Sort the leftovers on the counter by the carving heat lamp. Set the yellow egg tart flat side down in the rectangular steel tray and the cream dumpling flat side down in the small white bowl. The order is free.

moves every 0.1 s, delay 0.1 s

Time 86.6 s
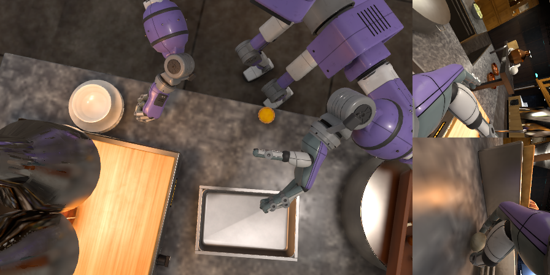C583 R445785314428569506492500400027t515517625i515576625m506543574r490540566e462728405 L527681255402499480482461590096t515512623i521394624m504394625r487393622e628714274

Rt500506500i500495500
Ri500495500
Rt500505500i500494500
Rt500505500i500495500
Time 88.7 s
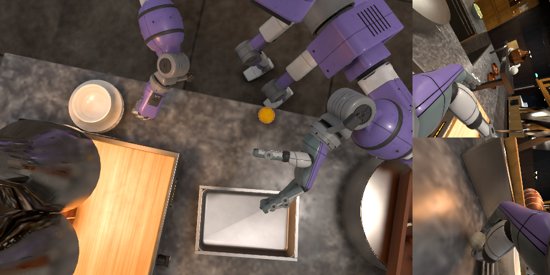C583 R446781314447584511478500402013t515527624i515566626m506544568r490541561e462725405 L527681255402499480482461590096t515512623i521394624m504394625r487393622e628714274

R502497500496509485500
R502498500495509485500
R502498499495510485500
R501499500494510485500
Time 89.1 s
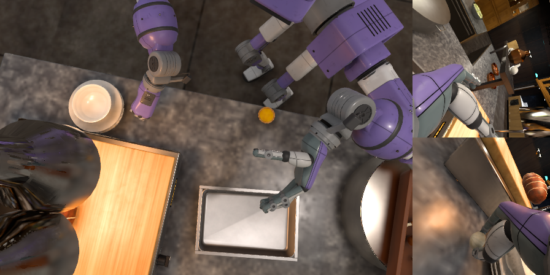C583 R448780314471595511463500407013t514528624i515566626m506544568r490541561e462726406 L527681255402499480482461590096t515512623i521394624m504394625r487393622e628714274

R501499500494509485500
R502499501493509486500
R502500501493510486500
R502501501492509486500t501504499i500494498
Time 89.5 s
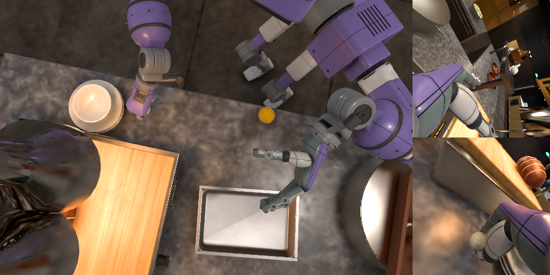C583 R449780314491599505452500412012t514528624i515566626m506544568r490541561e461729409 L527681255402499480482461590096t515512623i521394624m504394625r487393622e628714274

R502500501491509487500
R502501502491509487500
R503501501491509487500
R503502501491509487500
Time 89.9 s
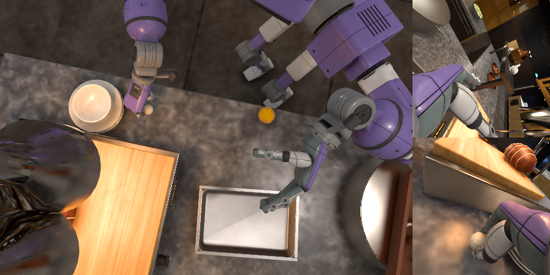C583 R451781314511599492440500420013t514527624i515565625m506544568r490541561e461733414 L527681255402499480482461590096t515512623i521394624m504394625r487393622e628714274

R503502502490510488500
R503502502489510488500t501505499i501496499
R504502502489509488500
R504503502489509489500
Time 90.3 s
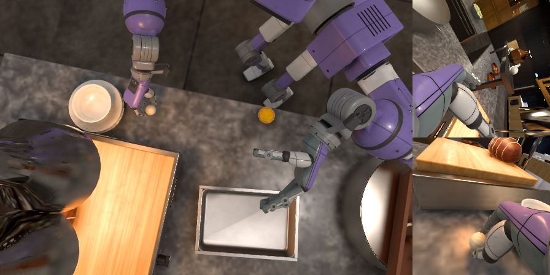C583 R453781314526593474429500429013t515527624i515565625m506544568r490541561e462738420 L527681255402499480482461590096t515512623i521394624m504394625r487393622e628714274

R504503502488510490500
R505504502487510490500
R505504502487509490500
R505504501487509490500
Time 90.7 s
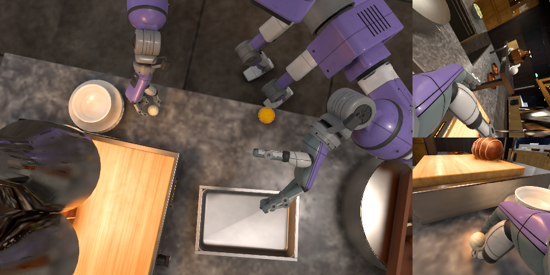C583 R455782314535580452419500441013t515527624i515565625m506544568r490541561e464745427 L527681255402499480482461590096t515512623i521394624m504394625r487393622e628714274

R506505501487510491500
R507505501487509492500
R508505502486509492500
R507504502488508493500
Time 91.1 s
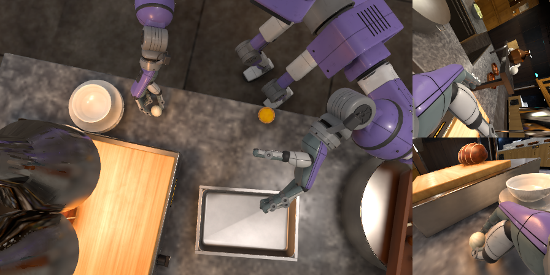C583 R458783314536567435413500451013t515527624i515565625m506544568r490541561e468755433 L527681255402499480482461590096t515512623i521394624m504394625r487393622e628714274

R506504501491506495500
R504505500494504498500
R502507500
R501505500500500500500
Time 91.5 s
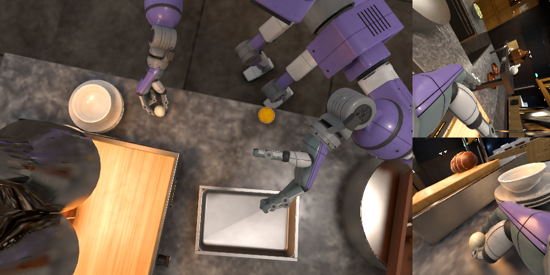C583 R460785314534556425409500458013t515527624i515565625m506544568r490541561e473762435 L527681255402499480482461590096t515512623i521394624m504394625r487393622e628714274

hold
hold
Rt501504499i500497499
Rt500501500i500499500
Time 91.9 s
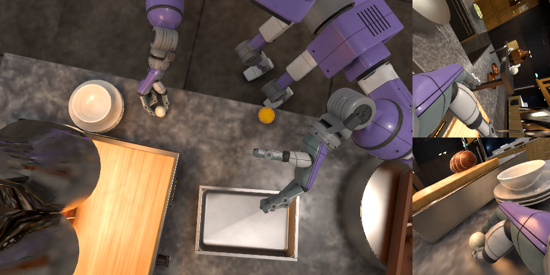C583 R460786314535556425409500458013t515527624i515566625m506544568r490541561e472762435 L527681255402499480482461590096t515512623i521394624m504394625r487393622e628714274

R500501500t500499500i500501500
Rt500498500i500501500
Rt500498500i500502500
Rt500497500i500502500
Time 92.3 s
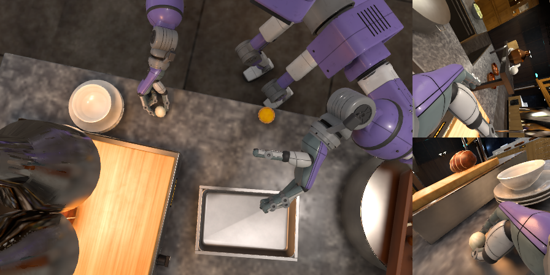C583 R460786314535556425409500458016t515525624i515568625m506544568r490541561e472762435 L527681255402499480482461590096t515512623i521394624m504394625r487393622e628714274

Rt500494500i500506500m500500501r500500501
Rt500491500i500510500m500500502r500499503
Rm500499503r500499504
Rm500500504r500499504
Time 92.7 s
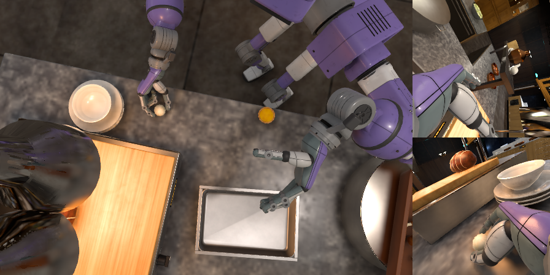C583 R460786314535556425409500458029t515517624i515577625m506543571r490540564e472762435 L527681255402499480482461590096t515512623i521394624m504394625r487393622e628714274

Rm500500504
hold
hold
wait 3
R500500500501500500500
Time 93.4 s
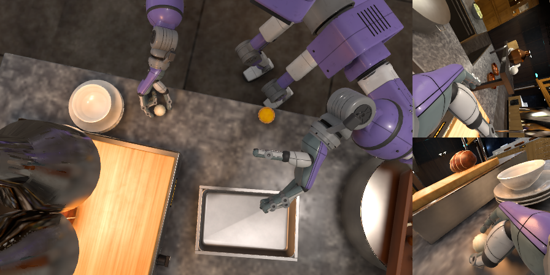C583 R460786314535556425409500458030t515516624i515578625m506543574r490540566e472762435 L527681255402499480482461590096t515512623i521394624m504394625r487393622e628714274

R499500501505500502500
R500500502509500505500
R500500502511499505500
R501500502510499504500
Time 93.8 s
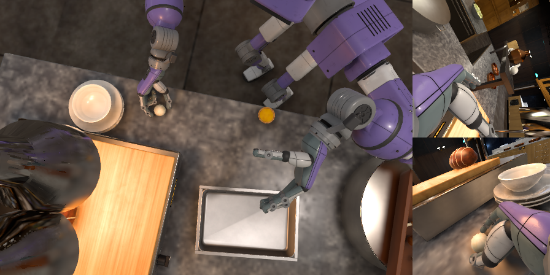C583 R460786315531567433409500458030t515516624i515578625m506543574r490540566e470759433 L527681255402499480482461590096t515512623i521394624m504394625r487393622e628714274

R500501501506499503500
hold
R500501500501500500500t499499500
hold
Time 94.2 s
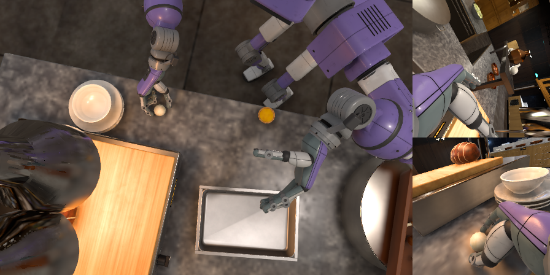C583 R460786315531570436410500457030t516516624i516578625m506543574r490540566e469757432 L527681255402499480482461590096t515512623i521394624m504394625r487393622e628714274

hold
Rt498503500i499498500
R500500499t499505500i500495500
hold
Rt499505500i500495500
Rt499504500i499496500
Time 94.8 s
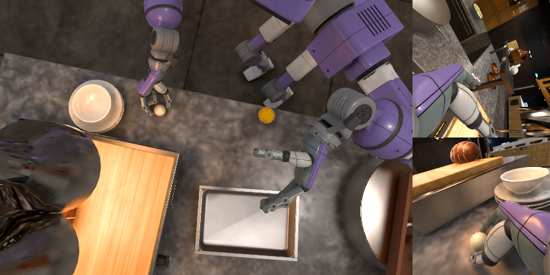C583 R460786315531570436410501457024t516520625i516574625m506543574r490540566e469757432 L527681255402499480482461590096t515512623i521394624m504394625r487393622e628714274

Rt499504500i499496500
Rt499505500i500495500
Rt499505500i500495500
Rt499505500i500494500
R500500500t500504499i501496499m500500499
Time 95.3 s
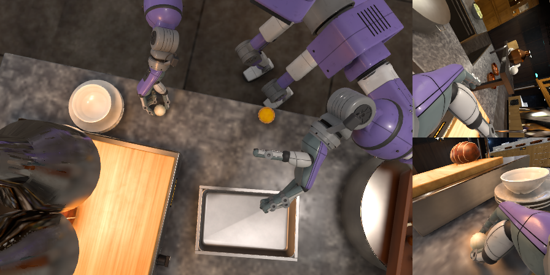C583 R460786315531570436410500457018t516524625i515570626m506543574r490540566e469757432 L527681255402499480482461590096t515512623i521394624m504394625r487393622e628714274

R500496500t500504499i501495499m500500497r500501498
R500492500t500507498i501493498r500500497
R500488500i500494499m500500497r500500497
R500488500m500500497r500500497
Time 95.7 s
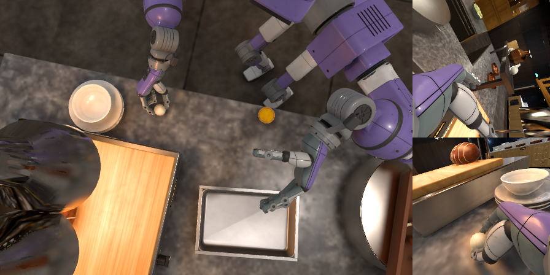C583 R460784315531570436410500457017t515525625i516569625m506543571r490540563e469756432 L527681255402499480482461590096t515512623i521394624m504394625r487393622e628714274

R500492500
hold
hold
R495488500501503501500e496491497
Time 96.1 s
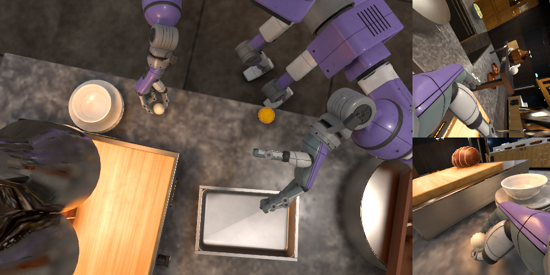C583 R460781315531570436410500457016t515525624i515569625m507543569r490541561e468755432 L527681255402499480482461590096t515512623i521394624m504394625r487393622e628714274

R489476500503506502500
R479470499506510503500
R470471499509513503500
R462472498510515503500
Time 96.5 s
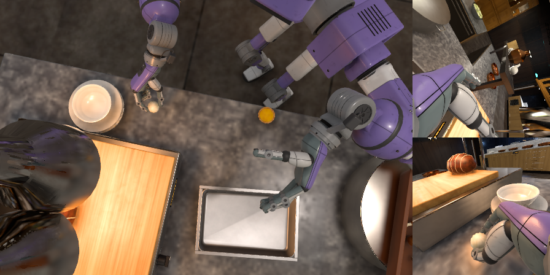C583 R453772315521575438405500467016t515526624i515569625m507543569r490541561e465748427 L527681255402499480482461590096t515512623i521394624m504394625r487393622e628714274

R459474498510515502500
R457476499511516502500
R458479499511516502500
R457481498511516501500
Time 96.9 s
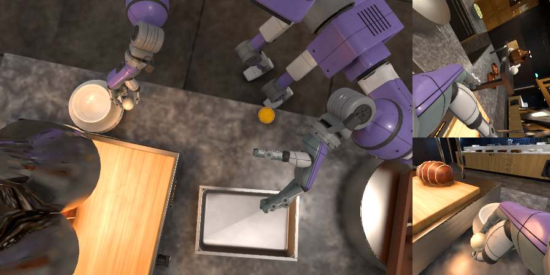C583 R435762315506584447401500490015t515526624i515568625m507543569r490541561e462738415 L527681255402499480482461590096t515512623i521394624m504394625r487393622e628714274

R456485498511516501500
R459493498510515500500
R464501498509514500500
R475510499507511500500
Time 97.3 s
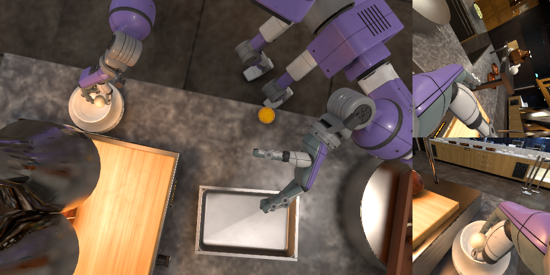C583 R416757315496592460401501512015t515526624i515568625m507543569r490541561e463729401 L527681255402499480482461590096t515512623i521394624m504394625r487393622e628714274

R486516499505507500500
R493513500
R498505500501501501500
Rt501505499m500501499r500501499
